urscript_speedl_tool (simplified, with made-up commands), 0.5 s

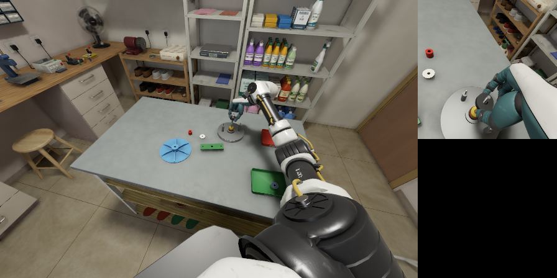R 137 502 639, -24 96 -16, -54 0 84, 14, tips 14 26 124, 18 65 125, 7 44 63, -10 41 57, -22 41 52. Base. Head -33 45. Camera 1459, 1 73 69, 100 -1 0

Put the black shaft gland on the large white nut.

speedl(in_tool([0.006, -0.001, -0.019, 0.00, 0.00, 0.00]), a=5)
rq_move(255)
set_thumb([0.000, 0.000, 0.000])
set_index([0.001, 0.001, 0.002])
set_middle([0.000, 0.000, 0.000])
set_ring([0.001, 0.003, -0.001])
set_little([0.000, 0.000, 0.000])
set_base([0.000, 0.000, 0.000])
set_head([0.00, 0.00])
